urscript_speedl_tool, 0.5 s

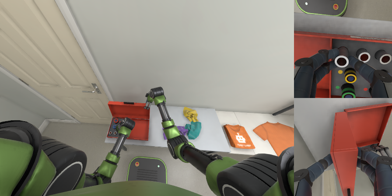R -6 736 454, -35 92 -16, -6 -20 -98, 28, tips 0 -23 146, 12 22 147, -12 22 147. L -198 879 259, 1 100 -1, -100 1 8, 13, tips 0 16 145, 12 -15 146, -12 -13 147. Base. Camera 941, 0 81 59, 100 0 0

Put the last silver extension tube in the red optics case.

speedl(in_tool([0.000, 0.000, 0.000, 0.00, 0.00, 0.00]), a=5) # right
rq_move(200) # right
set_thumb([0.000, 0.000, 0.000]) # right
set_index([0.000, 0.000, 0.000]) # right
set_middle([0.000, 0.000, 0.000]) # right
speedl(in_tool([0.000, 0.000, 0.014, 0.00, 0.00, 0.00]), a=5) # left
rq_move(254) # left
set_thumb([0.000, 0.000, 0.000]) # left
set_index([0.000, 0.002, 0.000]) # left
set_middle([0.000, 0.003, 0.000]) # left
set_base([0.000, 0.000, 0.000])
